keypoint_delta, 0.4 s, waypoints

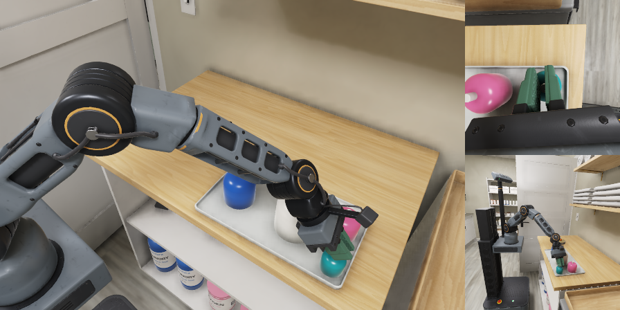R 215 567 349, 58 77 -28, -43 -1 -90, 11. Camera 648, 0 67 74, 100 0 0

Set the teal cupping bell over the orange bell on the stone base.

R483404517498499496509499514
